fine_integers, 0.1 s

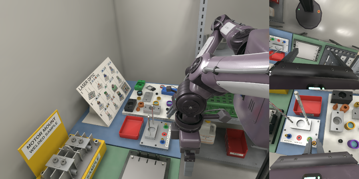R 357 -297 75, 50 3 -87, 6 -100 0, 14. L 323 130 303, 0 0 -100, 0 100 0, 110. Base. Camera 387 491 782, 15 -82 -56, -99 -12 -9
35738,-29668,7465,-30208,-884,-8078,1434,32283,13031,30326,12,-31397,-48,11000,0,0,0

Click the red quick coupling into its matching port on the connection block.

37268,-25238,7082,-30014,-1792,-8006,38,32310,13018,30310,8,-31393,-37,11000,-12,-9,1
